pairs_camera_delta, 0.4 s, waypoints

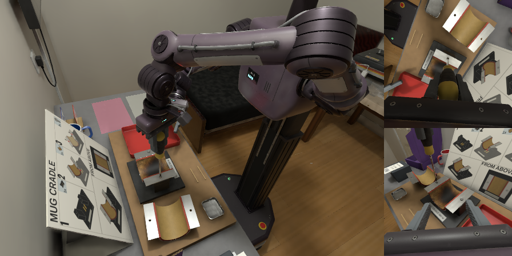R -100 -3 839, -27 90 -34, -96 -23 16, 70. L -97 48 643, -7 74 67, -65 47 -59, 29. Base. Camera 735, 8 -74 -67

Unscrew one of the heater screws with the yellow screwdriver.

R: position x=+0 y=+0 z=+0 | L: position x=+0 y=+0 z=+1 rotation rx=-3.9 ry=+40.1 rz=+36.3 grip=-29 | base forward=+0 left=+0 turn_left=+0.0
